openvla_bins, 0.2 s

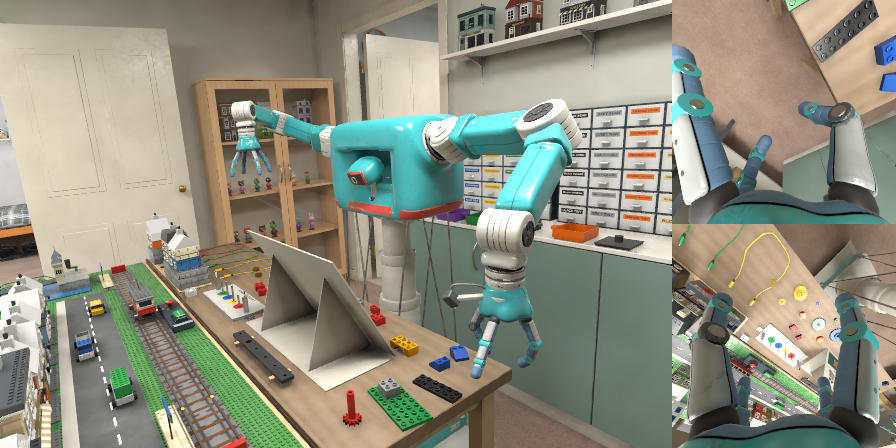R -309 -191 1506, 8 97 21, 57 13 -81, 126, tips 0 -73 123, 72 0 123, 0 72 123, -72 0 123. L 282 219 694, 7 97 21, -70 -10 71, 46, tips 0 30 123, 97 0 108, 0 -29 123, -96 0 109. Base. Camera 1269, -8 -97 -22

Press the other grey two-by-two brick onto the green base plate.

128 128 128 128 128 128 255 128 128 128 128 128 128 128 128 128 128 128 128 122 125 142 128 128 128 92 128 128 128 128 128 128 128 128 128 128 128 128 128 128 128
